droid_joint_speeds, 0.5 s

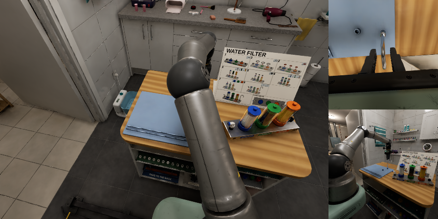R joints -39 53 -50 71 40 74 80, 656 139 167, 0 0 -100, 100 0 0, 28. Torso joints 505. Base. Camera 7 167 712, 63 14 -77, 22 -98 0

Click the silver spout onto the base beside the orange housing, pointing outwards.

[0.01, 0.10, 0.06, 0.11, 0.09, -0.19, -0.07, 0.74, 0.000, 0.000, 0.000, 0.000]
